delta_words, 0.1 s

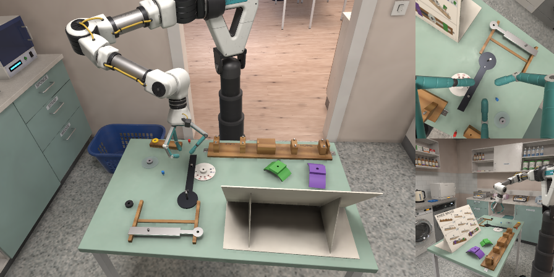R -138 731 765, -1 97 -26, -100 1 6, 47, tips 0 -29 168, 25 15 168, -26 15 168. Base. Camera 877, -4 64 77, 100 7 0

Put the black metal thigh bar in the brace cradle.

R down 9 near 1 tipaway 1 close 1t500501500i501500501m500500500
